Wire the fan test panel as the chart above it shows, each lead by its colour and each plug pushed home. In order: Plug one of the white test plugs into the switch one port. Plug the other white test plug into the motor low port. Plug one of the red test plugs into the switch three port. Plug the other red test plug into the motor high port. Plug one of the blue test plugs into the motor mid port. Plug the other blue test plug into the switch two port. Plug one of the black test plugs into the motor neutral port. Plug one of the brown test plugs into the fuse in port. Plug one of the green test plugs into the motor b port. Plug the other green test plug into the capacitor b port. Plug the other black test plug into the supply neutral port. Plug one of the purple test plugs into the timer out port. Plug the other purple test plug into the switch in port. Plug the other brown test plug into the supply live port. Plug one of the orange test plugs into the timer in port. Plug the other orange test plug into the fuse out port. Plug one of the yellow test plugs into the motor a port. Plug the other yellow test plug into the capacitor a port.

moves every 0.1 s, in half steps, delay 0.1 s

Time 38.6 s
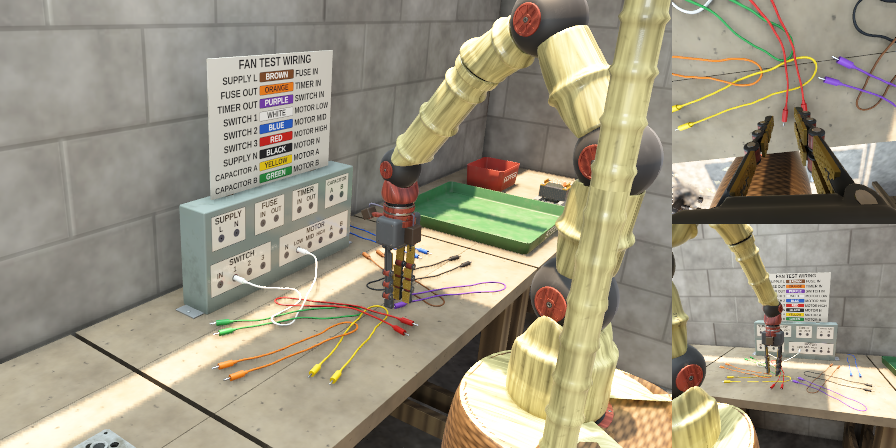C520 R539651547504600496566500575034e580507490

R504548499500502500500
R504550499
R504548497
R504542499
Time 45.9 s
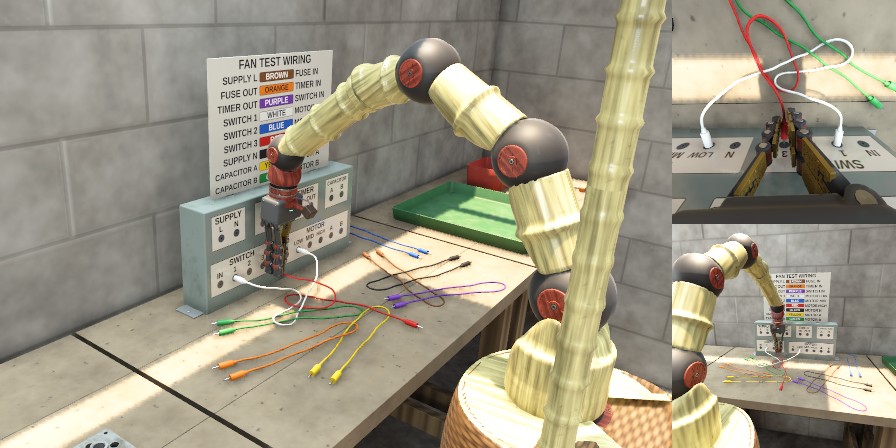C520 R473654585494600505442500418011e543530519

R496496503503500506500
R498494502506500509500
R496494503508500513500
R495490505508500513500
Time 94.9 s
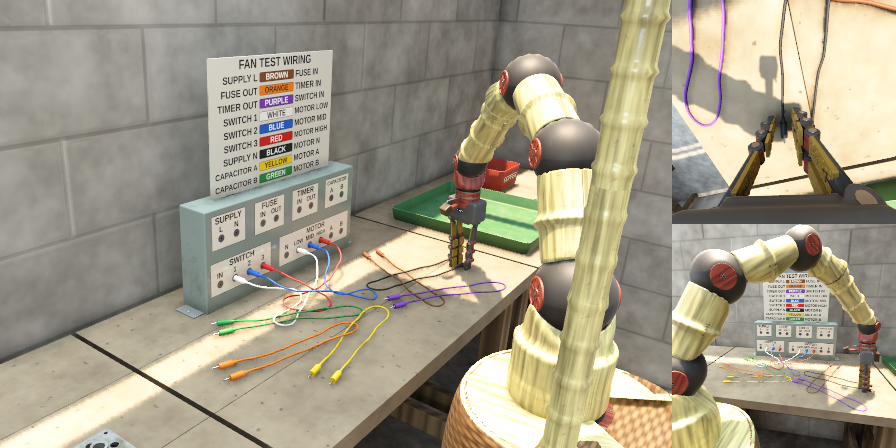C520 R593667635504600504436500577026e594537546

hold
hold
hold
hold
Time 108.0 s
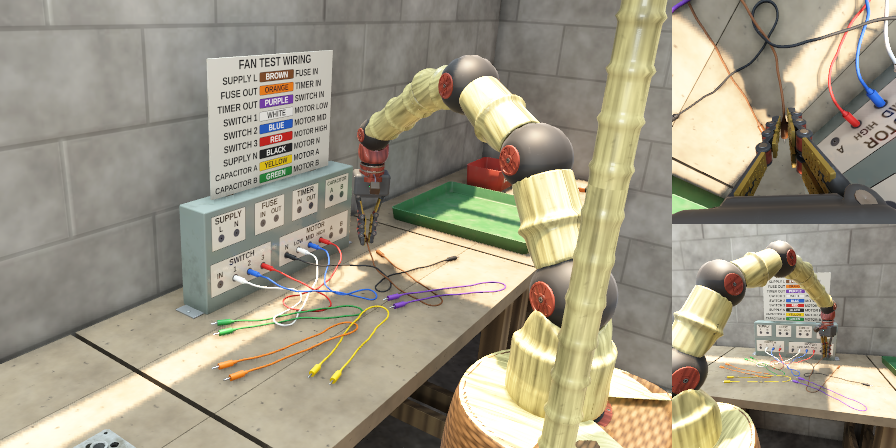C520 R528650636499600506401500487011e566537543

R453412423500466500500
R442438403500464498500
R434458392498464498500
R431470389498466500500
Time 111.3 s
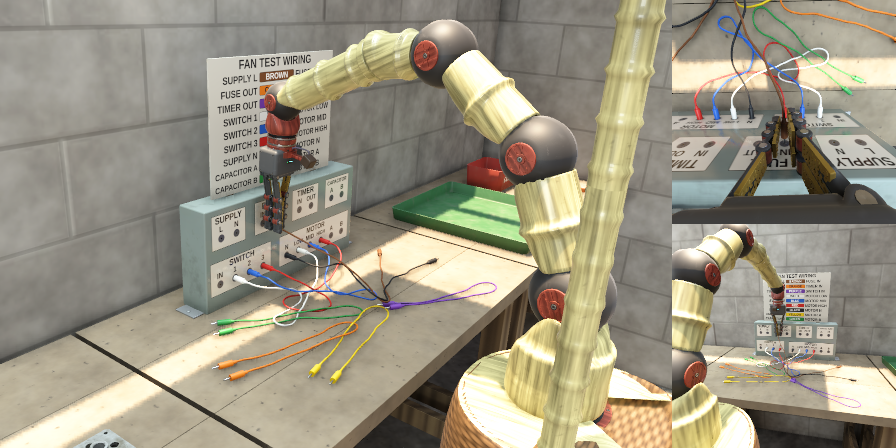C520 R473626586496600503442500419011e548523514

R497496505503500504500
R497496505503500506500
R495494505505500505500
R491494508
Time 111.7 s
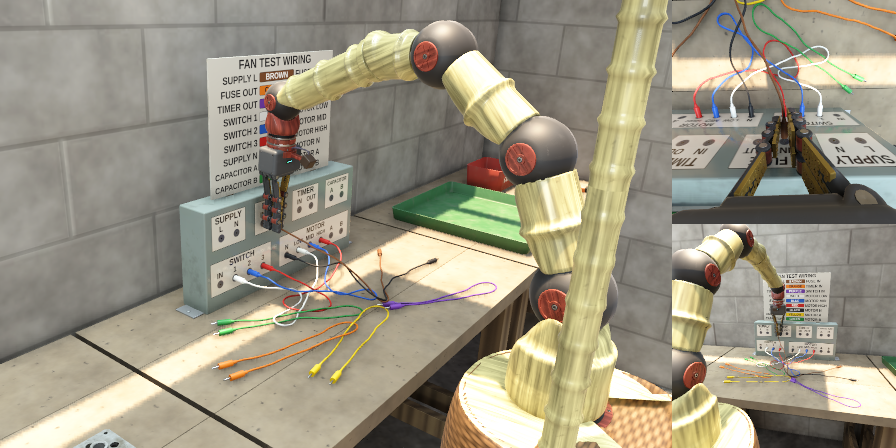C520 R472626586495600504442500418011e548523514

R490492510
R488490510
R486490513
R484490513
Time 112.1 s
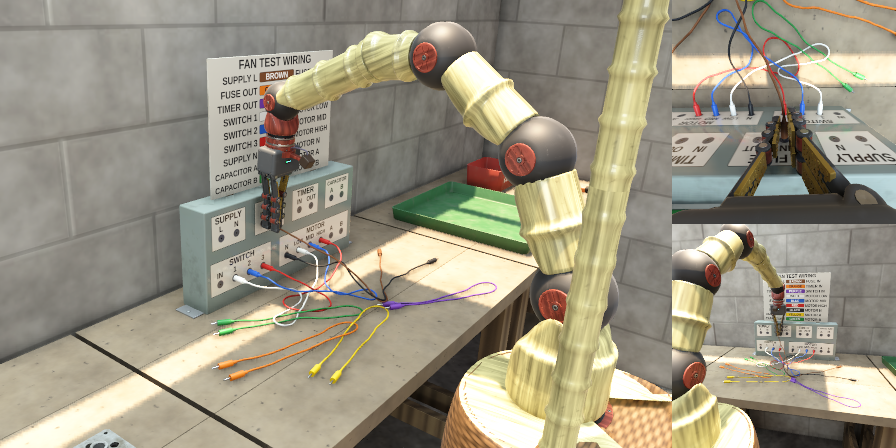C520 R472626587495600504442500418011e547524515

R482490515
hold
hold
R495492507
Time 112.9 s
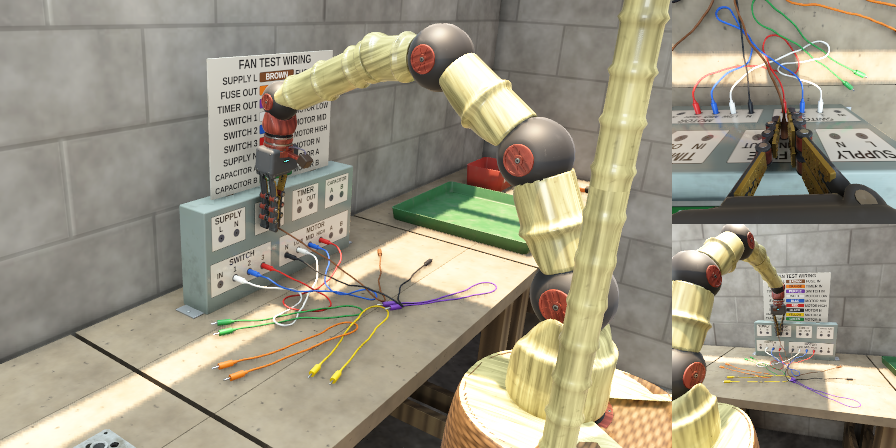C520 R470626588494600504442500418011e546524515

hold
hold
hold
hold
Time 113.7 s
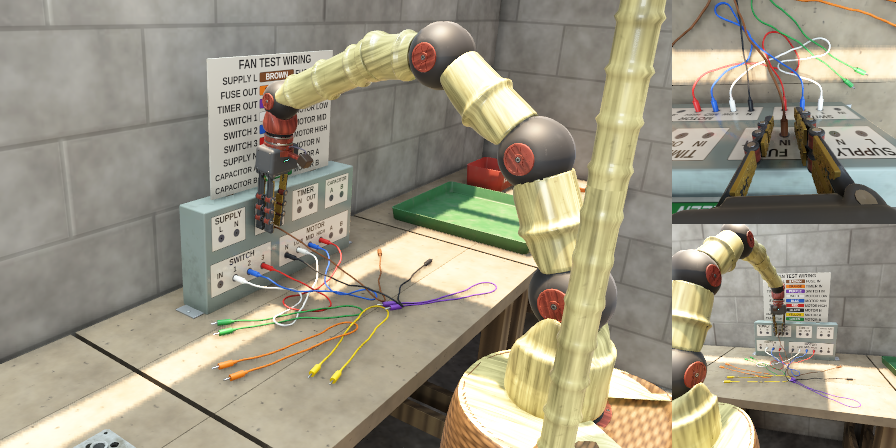C520 R470626588493600506442500418034e547523514

R506478497
R511456492500498500500
R518434487500492500500
R520428476500482500500
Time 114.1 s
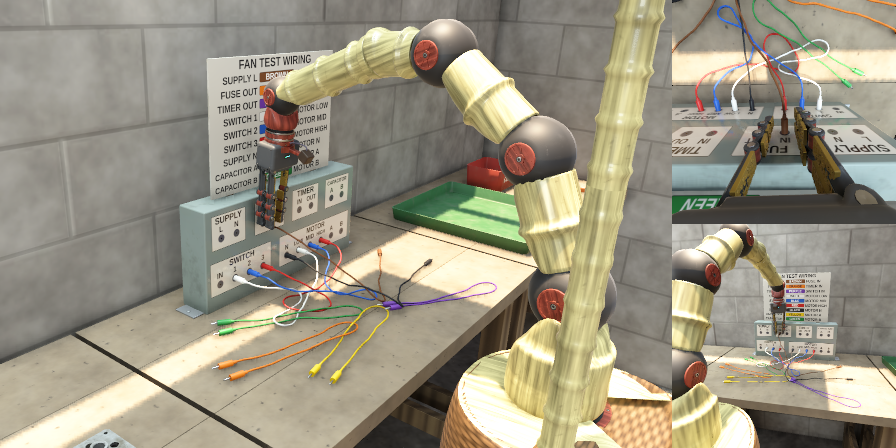C520 R471622588493600505443500418034e549522513

R499456447500468498500
R472500416498456498500
R449542400497450496500
R441558401500448498500
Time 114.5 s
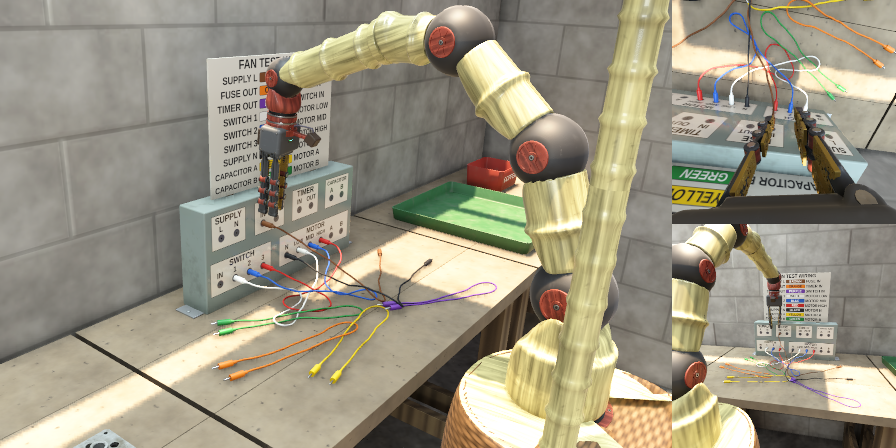C520 R471614578492600504460500408034e551517507

R442568403500448498500
R447570408500448498500
R455576421500450498500
R464582435498452500500
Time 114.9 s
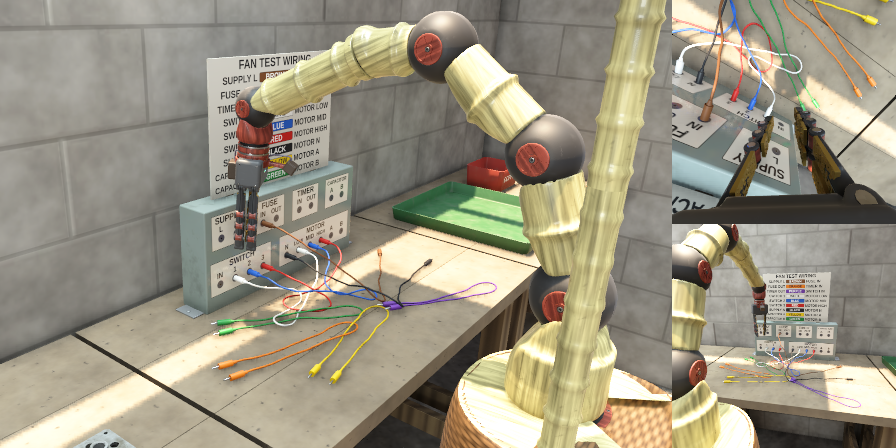C520 R458628558494600501496501400034e544520502

R476582460498460500500
R488574478498468500500
R499558492500480500500
R502542498
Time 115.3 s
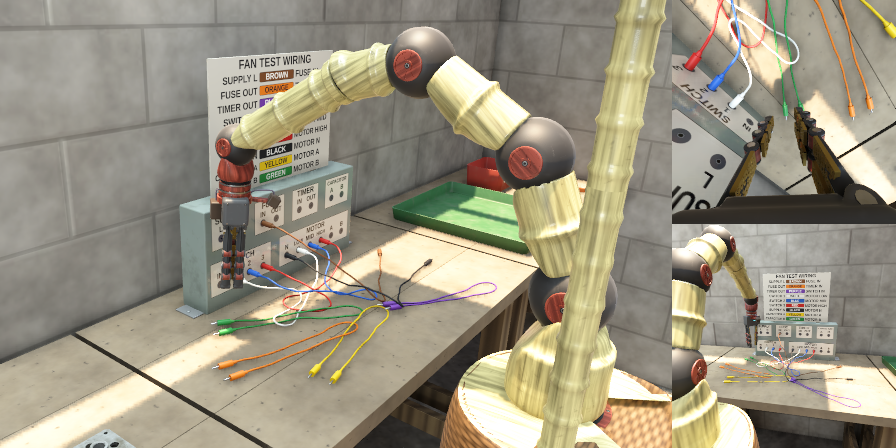C520 R452645548495600499525500403034e536526502

R504520501500498502500
R504506501
hold
hold
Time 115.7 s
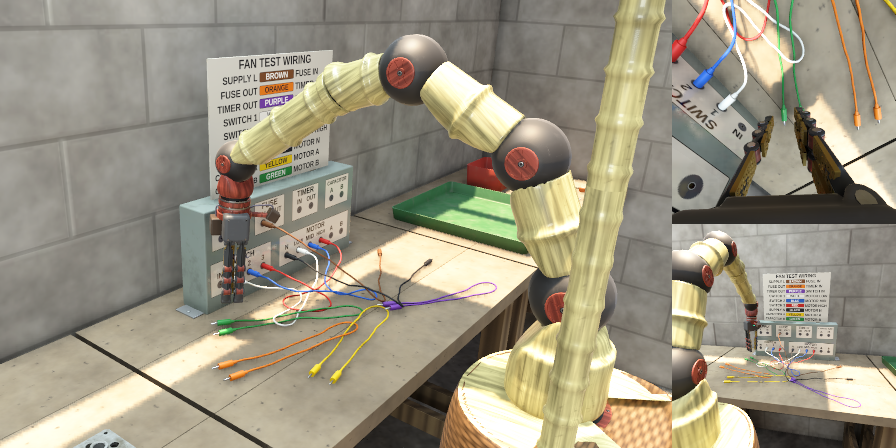C520 R452651548495600499529500404034e535528503

hold
hold
R502512500500500500492
R502530500
R502546502
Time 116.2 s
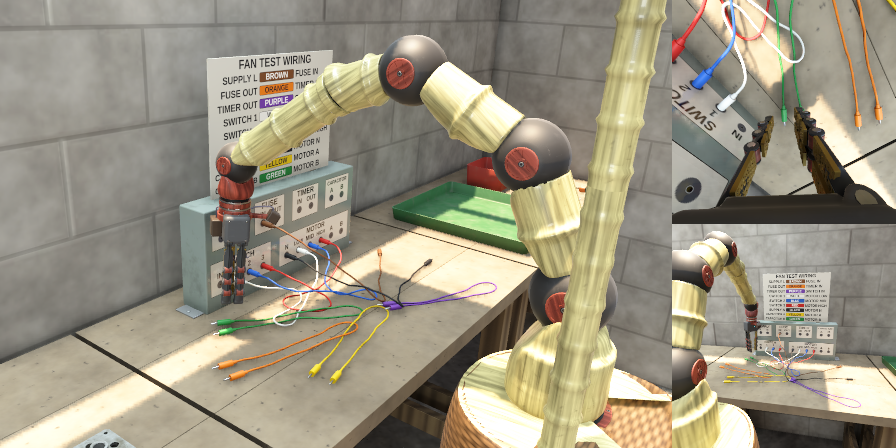C520 R452652548495600499529500404034e534529503

R502550502
R504548501
R504542499
R502528502
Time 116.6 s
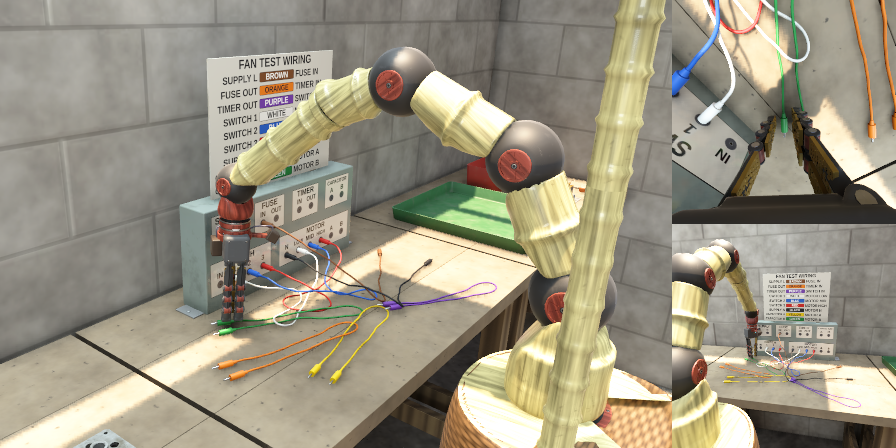C520 R452662548495600499529500404026e531533505

R502520500
hold
R504502499
hold
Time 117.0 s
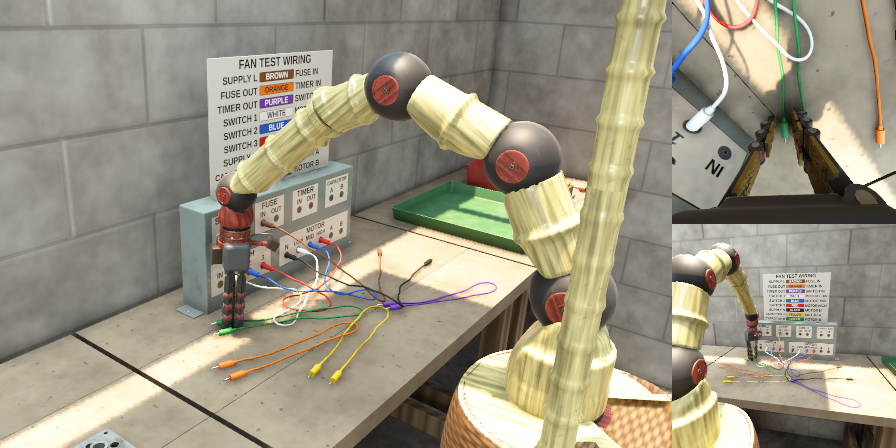C520 R452667548495600499529500404026e529535506

hold
R504502499500500500474
hold
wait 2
R502502502
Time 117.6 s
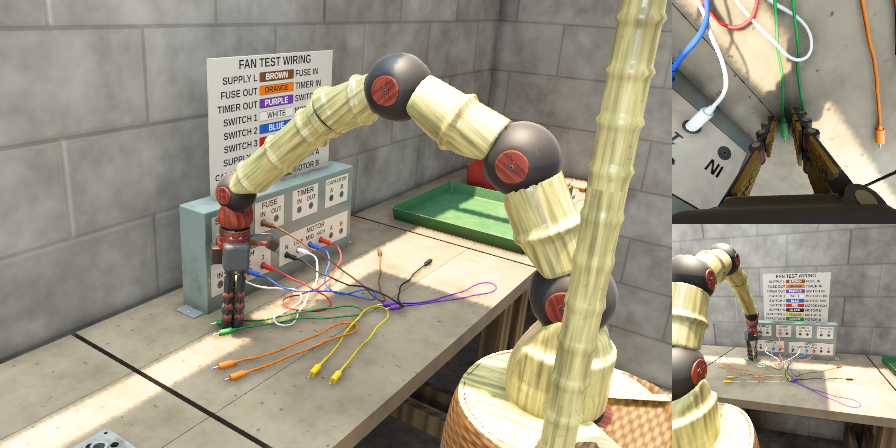C520 R452667548496600498529500404022e529536506

hold
hold
hold
hold
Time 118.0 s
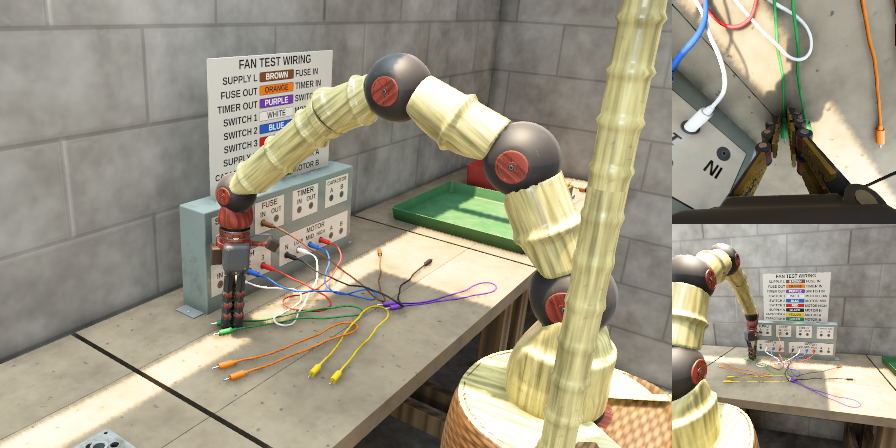C520 R452667548495600498529500404011e529536506

hold
R504488499
R507470493
R510442486
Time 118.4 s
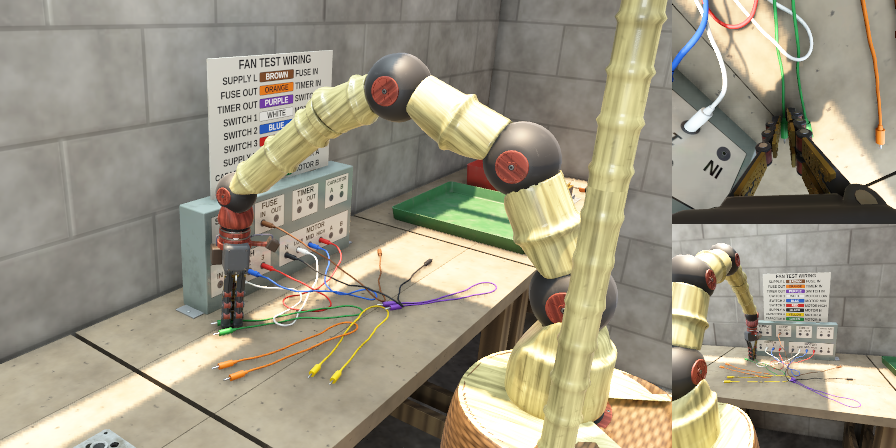C520 R452667548495600499529500404011e529536506

R513420479
R514400475
R515388471
R515376471
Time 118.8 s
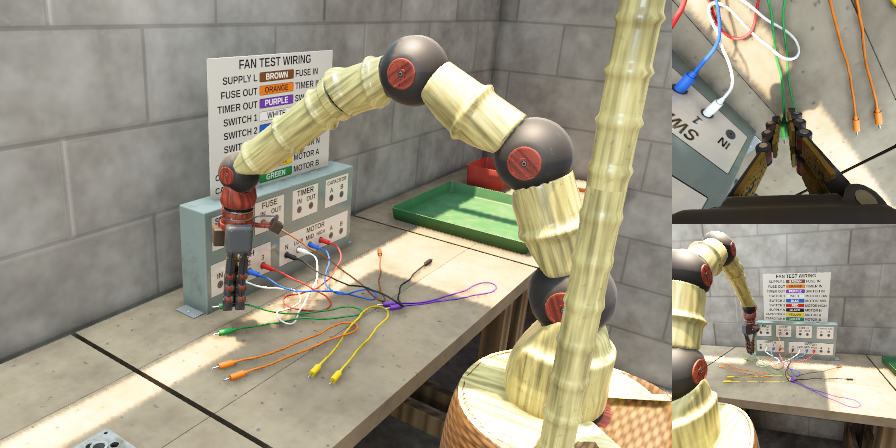C520 R454653544495600499529501404011e536527501

R519374468498504500500
R523370469498506500500
R529372468498508498500
R533372468500512498500
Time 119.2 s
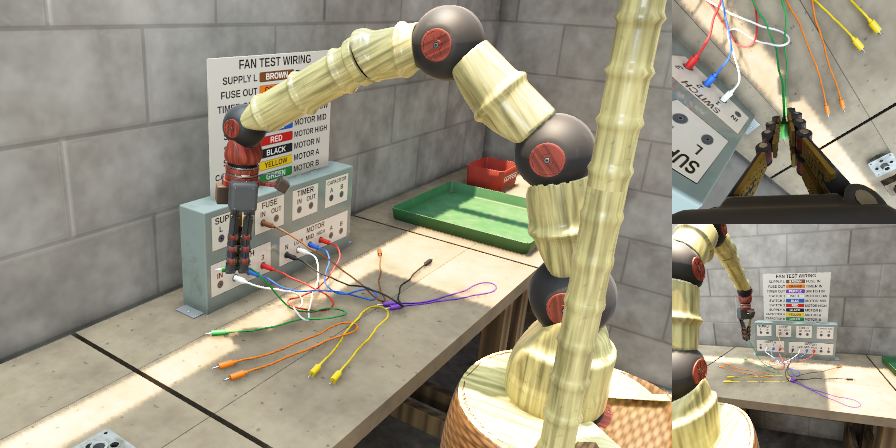C520 R457628538494600499527501404011e547516493

R539374468500514498500
R545376469498514500500
R551378470498512500500
R558380471498512498500
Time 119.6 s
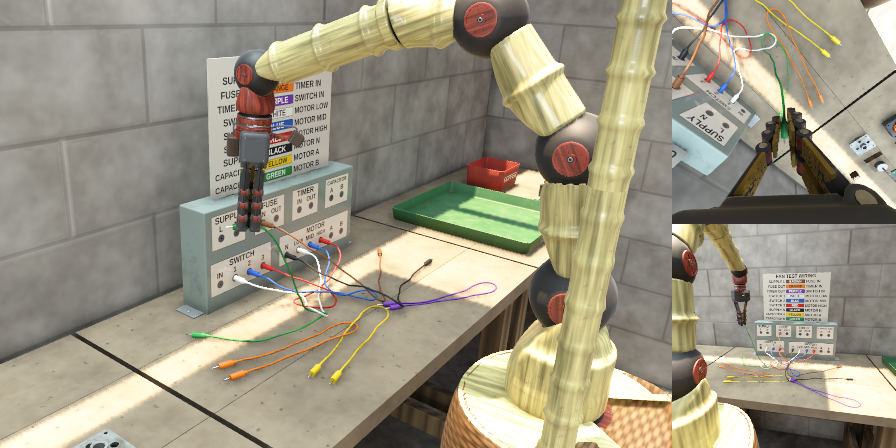C520 R465603531494600500519501402011e560507485

R562384470498514498500
R571390475498514498500
R578394482500514498500
R589400496500514500500
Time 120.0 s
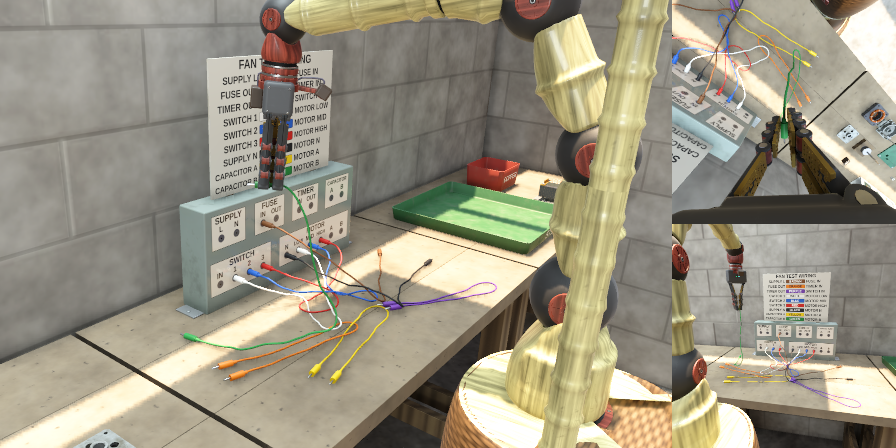C520 R477580525493600500510500400011e574500478

R598412513500514498500
R606432536498514498500
R608454558498514498500
R605476576500514498500
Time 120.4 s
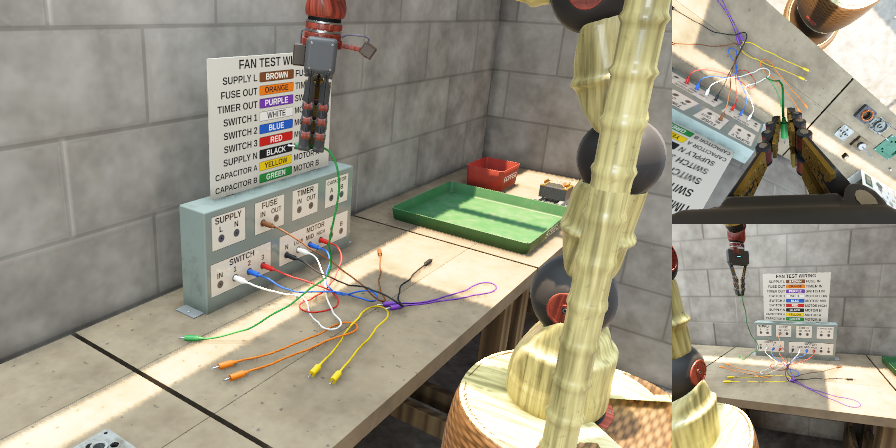C520 R495563527493600501500501400011e589497471

R601494587502514498500
R595508595502514498500
R587520600502514498500
R578528606502514498500
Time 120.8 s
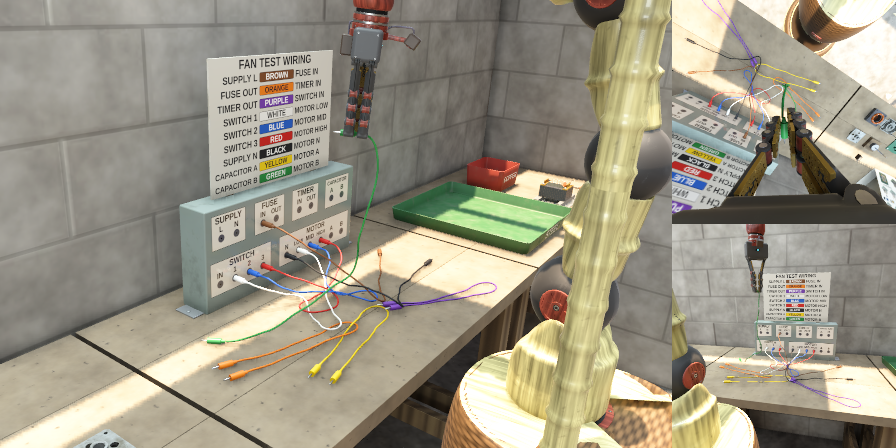C520 R515561544493600500491500400011e594496469

R571536609502514498500
R561540613502514500500
R551544615502514500500
R540548617502514500500
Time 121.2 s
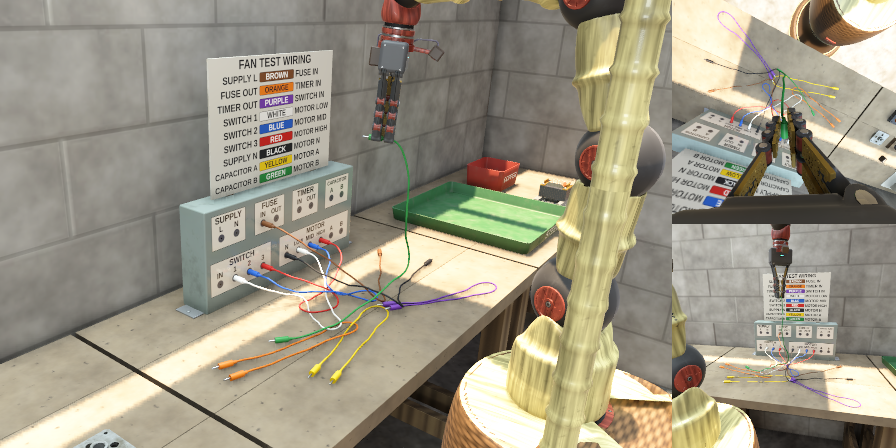C520 R529568565493600500481499402011e590497476

R528554619502512500500
R516558619502512500500
R507562617504514499500
R499564616504514499500
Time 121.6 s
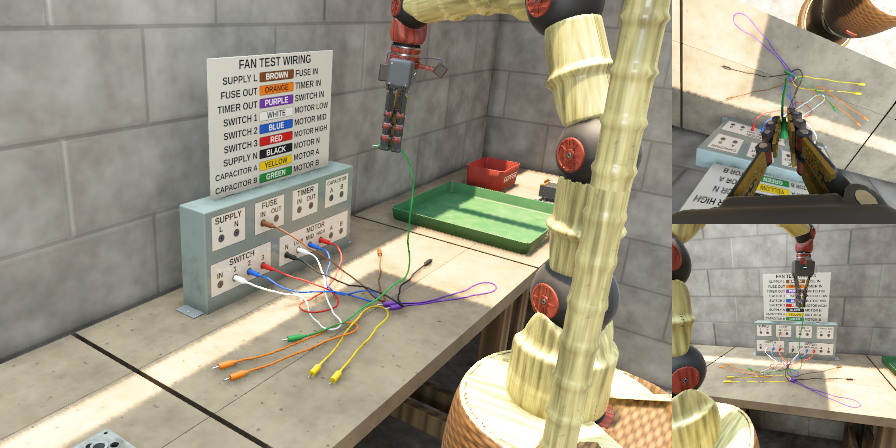C520 R535579589493600501473499404011e584501494

R494564613502514500500
R492566611502514502500
R490572610502514502500
R488578604504514501500
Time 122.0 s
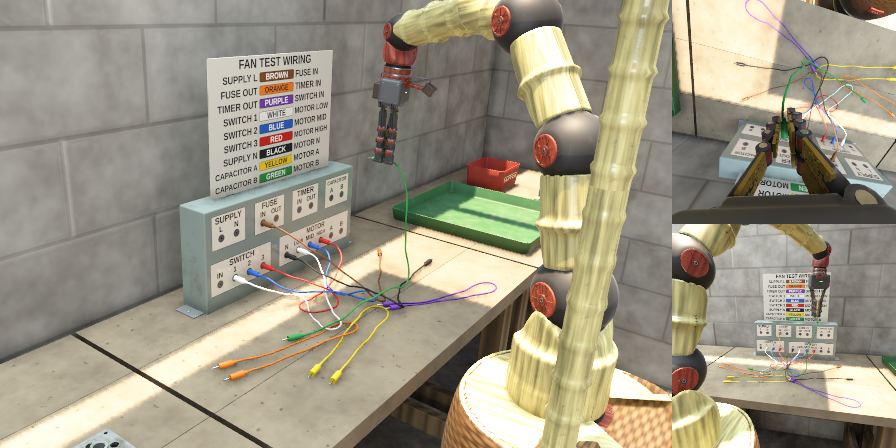C520 R534592612494600501463499407011e578510514

R487584598504514501500
R488592588504514501500
R485600576502514502500
R484612560502514502500
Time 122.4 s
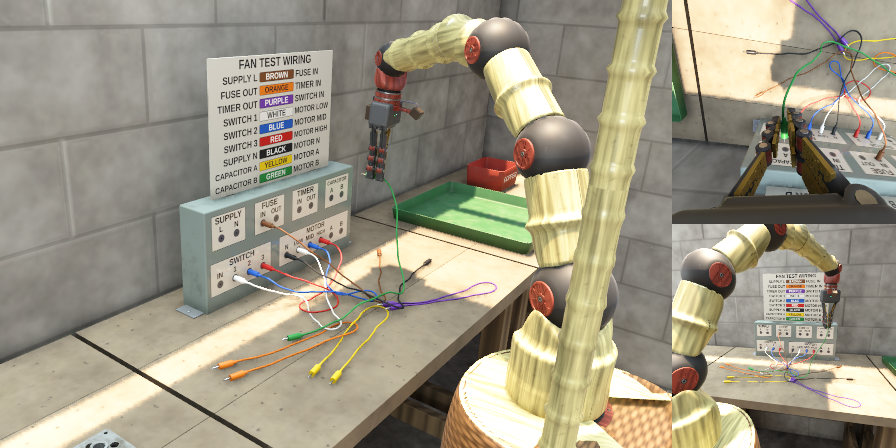C520 R532607631493600503455499410011e573523533

R486620543502514500500
R487622527502512500500
R485616517502510502500
R484604511502508502500
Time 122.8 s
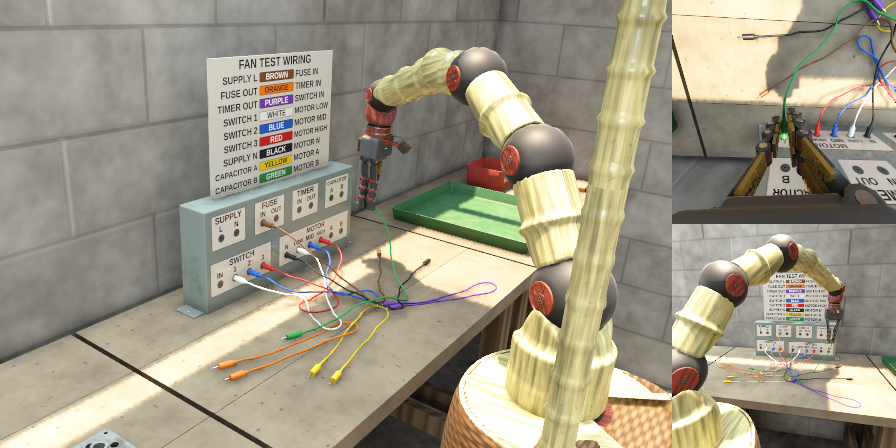C520 R529633643494600503446499416011e568536544

R482586511502506502500
R480560512502504500500
R478536514
R482516511
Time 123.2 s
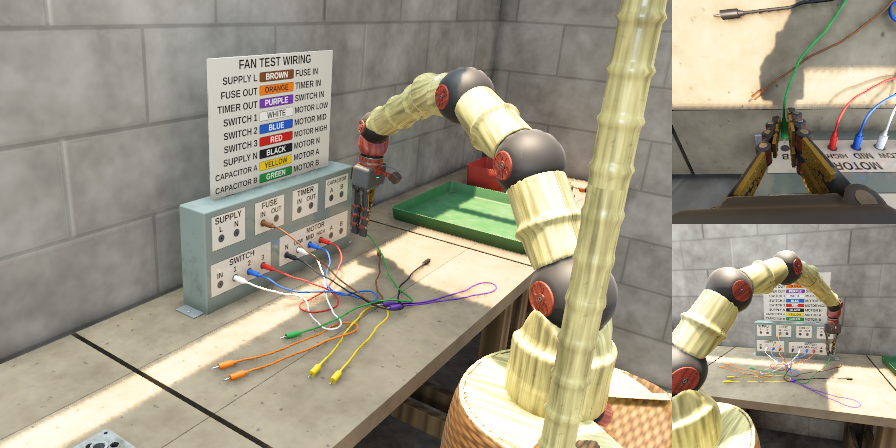C520 R525651646494600504443500418011e565545550

hold
hold
hold
hold
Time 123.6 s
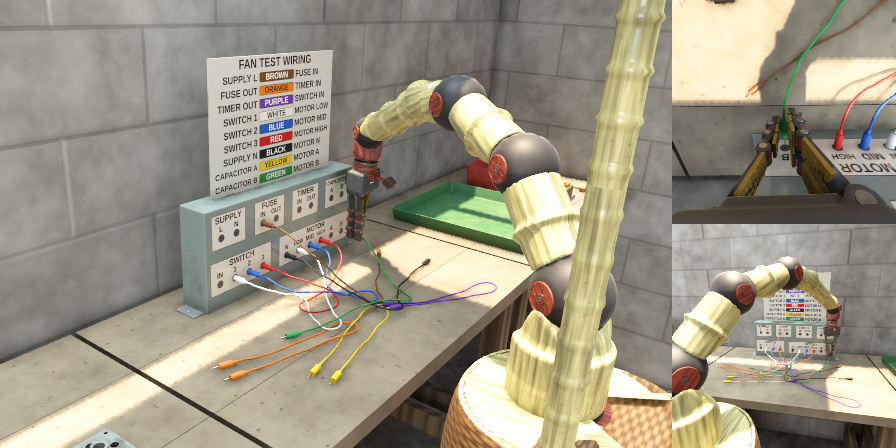C520 R523654648494600505442500418011e564548552

hold
hold
R499496496
hold
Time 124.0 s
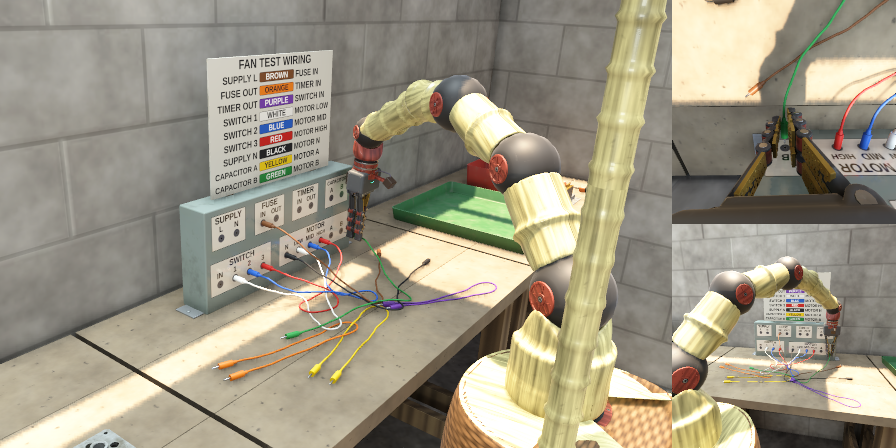C520 R523654648494600505442500418011e564548552

R499494496
hold
hold
R496496501
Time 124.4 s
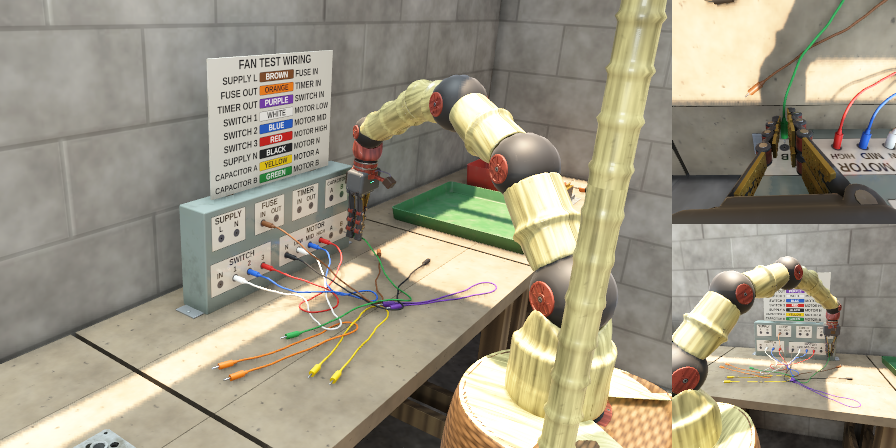C520 R522654647494600505442500418011e564548552

R492496503
R491496504
R492496503
R492494503
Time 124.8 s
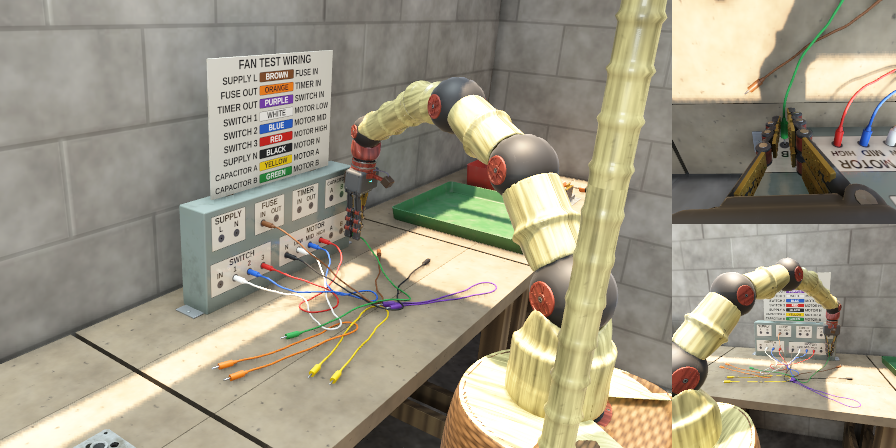C520 R521654648494600504442500418011e563550552

R494494503502500502500
R494494501505500505500
R496492501508502509500
R496492501508500513500
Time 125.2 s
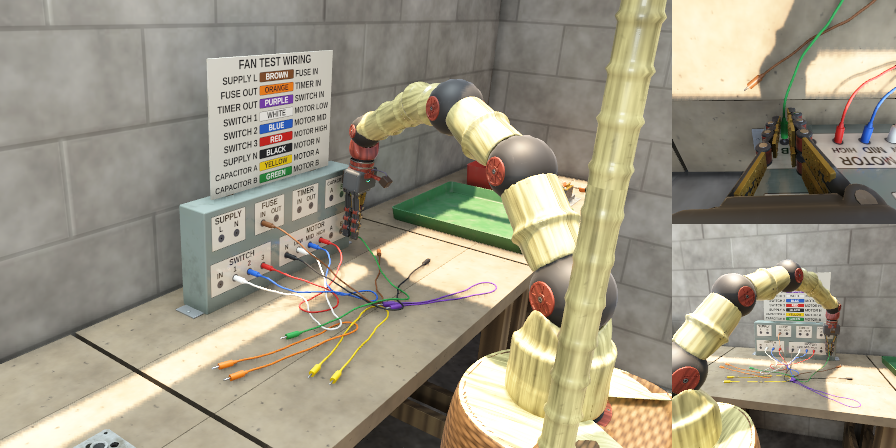C520 R520654649494600505442500418011e562550553

R494490503508500513500
R493486505
R489486506505500505500
R485486509
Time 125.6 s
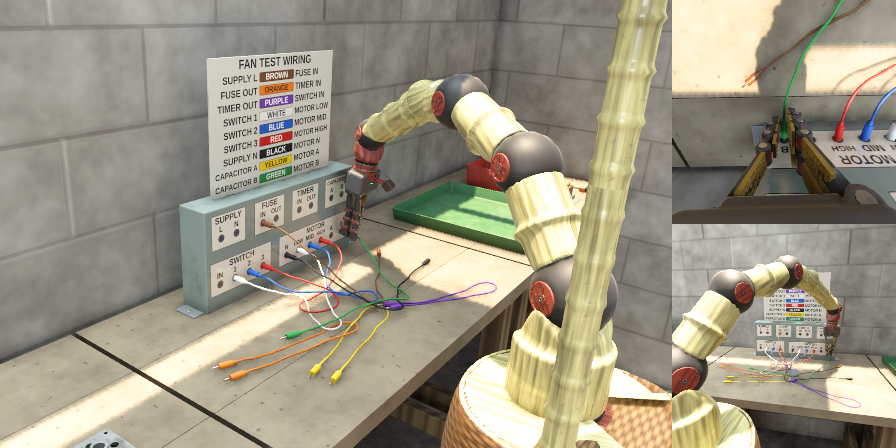C520 R519654649487599509442500418011e564548551

R486486511
R484486511
R486486511
R487488508
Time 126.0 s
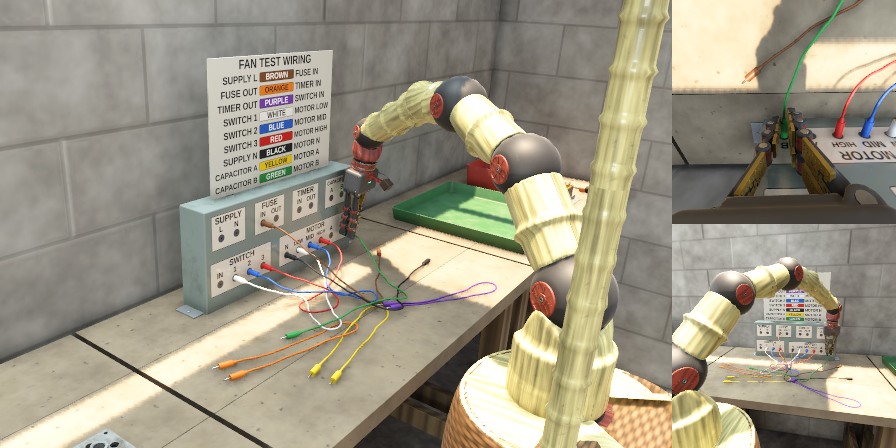C520 R518654650487599509443500418011e563549552

hold
R493490505
R496490501
R498490500
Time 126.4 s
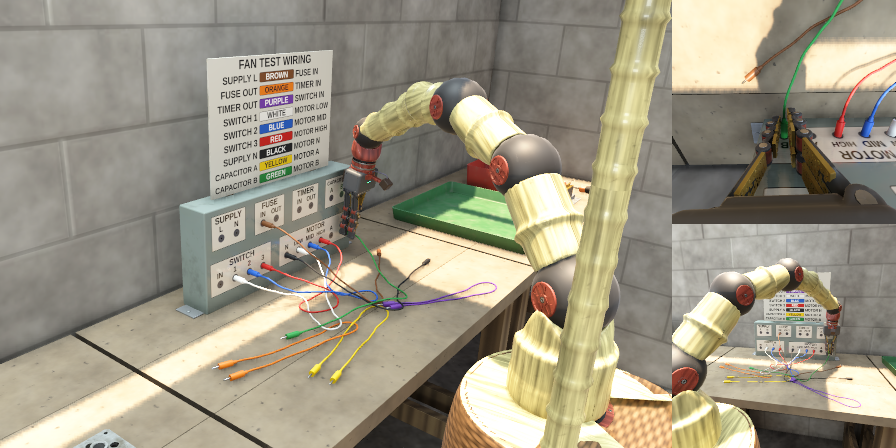C520 R518654651487599508442500418011e563550552

hold
hold
R496490501502500502523
hold
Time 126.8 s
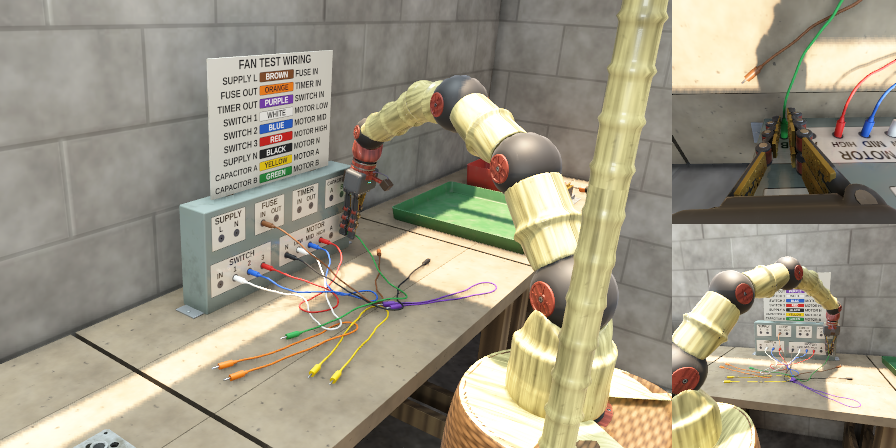C520 R518654651487599509442500418011e564549552

hold
R496492501503500504500
hold
R502494498
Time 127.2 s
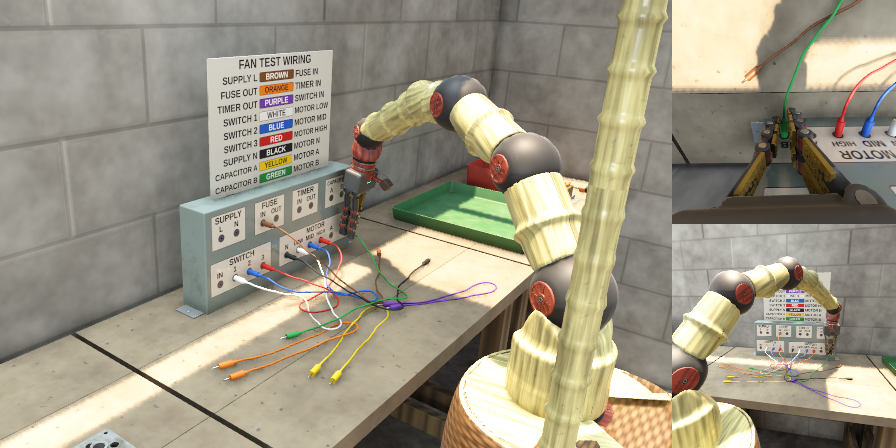C520 R518653651487599510442500418014e564549552

hold
hold
hold
hold
